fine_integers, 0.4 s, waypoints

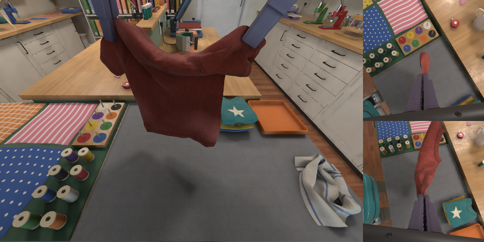R 378 -107 1204, 15 37 -92, 92 -39 -1, 3. L 493 153 1179, 10 16 -98, 92 -39 3, 3. Base. Head 0 46. Camera 151 0 1257, 70 0 -72, 0 -100 0
37791,-10713,120387,-23919,-15723,-4893,277,49341,15257,117881,-25344,-16928,-2687,262,0,0,0,-9,7982

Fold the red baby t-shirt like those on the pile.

37540,-10559,119149,-24302,-15655,-4662,0,49551,15563,119027,-25159,-16169,-3339,0,14,0,-1,-9,8002
